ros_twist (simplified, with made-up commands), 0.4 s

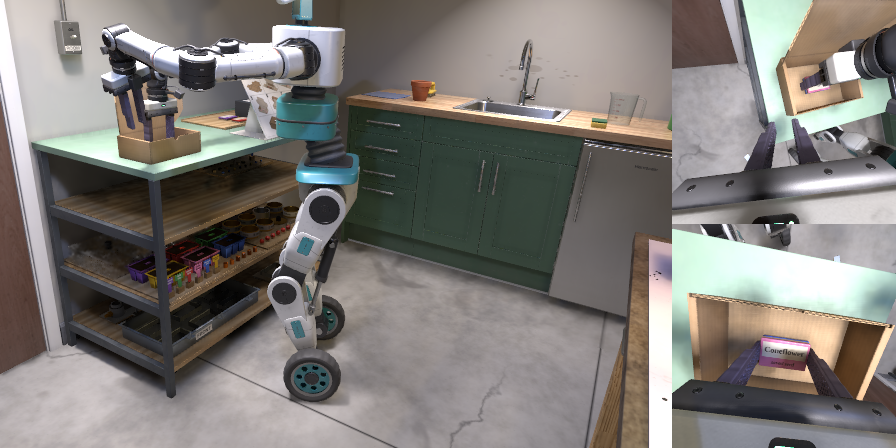R 537 39 869, 3 -2 -100, 43 91 0, 79. L 531 225 996, 5 -36 -93, -48 -82 30, 30. Base. Camera -134 1727 1307, 3 -93 -37, -100 -6 5

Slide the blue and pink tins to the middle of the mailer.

right_twist: {linear: {x: 0.001, y: 0.000, z: -0.003}, angular: {x: 0.01, y: 0.00, z: 0.00}}
right_gripper: {position: 0.098}
left_twist: {linear: {x: 0.000, y: 0.000, z: 0.000}, angular: {x: 0.00, y: 0.00, z: 0.00}}
left_gripper: {position: 0.030}
cmd_vel: {linear: {x: 0.000, y: 0.000}, angular: {z: 0.000}}
